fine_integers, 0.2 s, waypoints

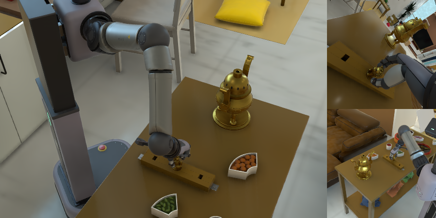R 141 -554 62, 0 0 -100, 91 41 0, 35, tips 13 16 104, 20 63 105, 5 63 105, -8 34 55. Base. Camera -262 -1276 1071, 32 65 -69, 89 -45 -1
14138,-55375,6241,17097,26346,-19,3467,1272,1566,10400,1988,6285,10520,525,6301,10506,-808,3411,5525,0,0,0

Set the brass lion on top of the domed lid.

14167,-55297,4198,17102,26337,-65,3464,1256,1513,10454,2026,6268,10539,568,6208,10512,-806,3411,5535,3,9,9
